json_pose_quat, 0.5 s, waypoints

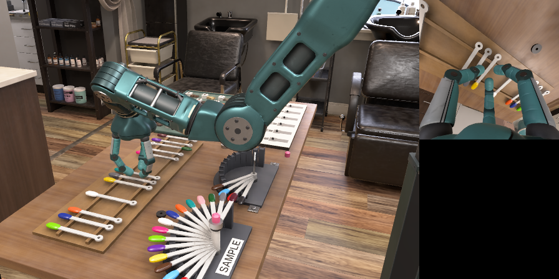R 516 -109 962, 0 -1 -100, 9 100 -1, 21, tips 0 -19 153, 16 9 152, -16 9 152. Base. Camera 208 641 1401, 16 -90 -42, -98 -18 0
{"arm": {"position": [0.516, -0.109, 0.962], "rotation": [0.002, -0.044, -0.999, 0.006], "gripper": 0.021, "thumb": [0.000, -0.019, 0.153], "index": [0.016, 0.009, 0.152], "middle": [-0.016, 0.009, 0.152]}, "base": [0.000, 0.000, 0.000]}

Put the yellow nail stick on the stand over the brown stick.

{"arm": {"position": [0.538, -0.104, 0.942], "rotation": [0.001, -0.087, -0.996, 0.003], "thumb": [0.000, -0.020, 0.153], "index": [0.016, 0.010, 0.152]}}
